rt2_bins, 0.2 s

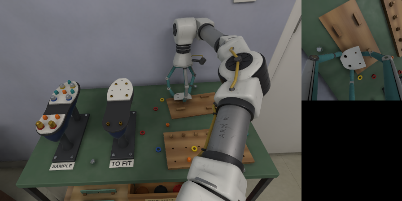R 734 -297 24, -21 0 -98, -57 82 12, 71, tips 0 -42 199, 36 20 199, -36 21 200. Base. Camera 87 -177 590, 74 3 -67, -2 -100 -6

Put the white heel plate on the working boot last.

0 126 130 141 130 128 137 173 128 128 128 128 128 128 128 128 128 128 128 128
